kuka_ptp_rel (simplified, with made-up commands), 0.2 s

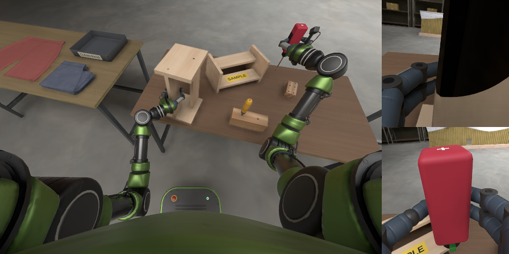R joints 31 34 105 61 -77 59, 736 -452 354, 96 -20 -17, -20 -98 2, 35, tips 0 -24 143, 12 29 147, -12 29 148. L joints -1 -1 112 79 -62 24, 632 71 169, 94 -35 0, -35 -94 2, 11, tips 0 19 144, 12 -9 145, -12 -10 145. Torso joints 512. Base. Head 0 60. Camera 100 -2 700, 50 0 -87, 0 -100 0

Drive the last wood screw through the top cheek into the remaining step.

R: PTP_REL {A1 1.47, A2 0.49, A3 -5.53, A4 -0.92, A5 4.74, A6 -3.50}
R: GRIP(19.5)
L: GRIP(0.0)
